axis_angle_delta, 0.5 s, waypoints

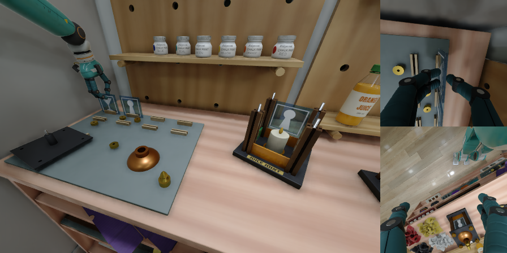R 270 -326 386, 0 0 -100, 0 100 0, 126, tips 0 -75 146, 12 74 147, -12 74 147. L 334 770 104, 18 9 -98, 86 48 20, 9, tips 0 13 146, 12 -13 147, -12 -13 147. Base. Head 45 32. Camera 171 63 317, 60 60 -53, 71 -71 0

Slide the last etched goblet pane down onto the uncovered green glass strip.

left position: 0.0 0.0 -0.1; gripper: 0.0; thumb: 0.0 -1.0 -0.3; index: 0.0 0.9 -0.2; middle: 0.0 0.9 -0.2
base: 0.0 0.0 0.0
head: -0.1 0.0
